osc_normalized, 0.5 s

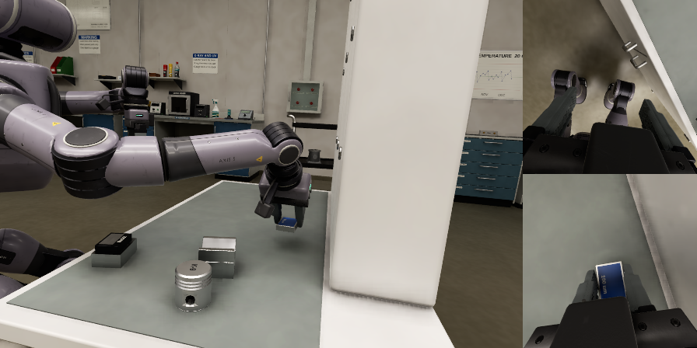R 571 -485 692, 45 38 -81, 65 -76 1, 39. L 337 -57 784, 0 0 -100, 0 -100 0, 94. Camera 170 -989 906, 53 83 -18, 85 -53 5

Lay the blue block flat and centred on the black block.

[-0.696, 0.159, 0.193, -0.011, 0.012, 0.167, 0.38, 0.000, 0.000, 0.000, 0.000, 0.000, 0.000, -1.00]
